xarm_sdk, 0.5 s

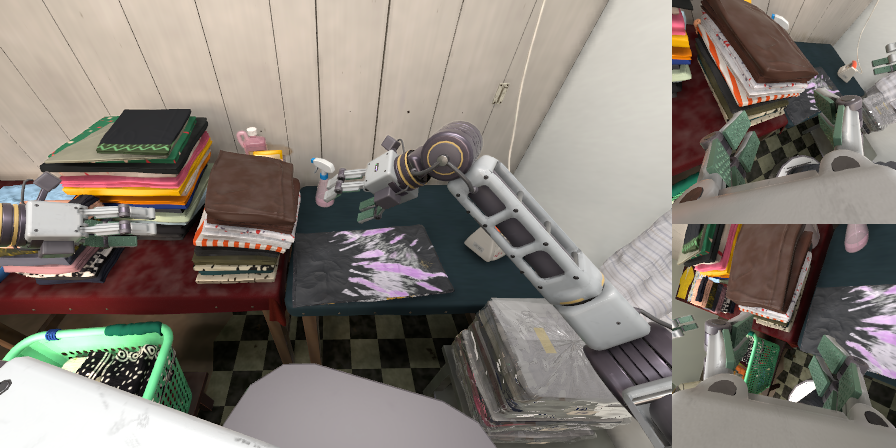R 533 113 1097, 16 70 -70, 24 -71 -66, 83. L 358 491 1086, 68 -41 -60, 2 -81 58, 82. Camera 103 24 1458, 69 18 -70, 26 -97 0
right.set_servo_cartesian([533.4, 112.7, 1096.6, -136.4, -16.3, 3.9])
right.set_gripper_position(631)
left.set_servo_cartesian([358.4, 491.4, 1085.9, 136.1, -33.3, 29.2])
left.set_gripper_position(623)

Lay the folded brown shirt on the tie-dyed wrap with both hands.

right.set_servo_cartesian([553.6, 178.1, 1046.1, -130.9, -6.8, -3.1])
right.set_gripper_position(609)
left.set_servo_cartesian([422.3, 497.6, 1065.9, 130.4, -16.3, 42.6])
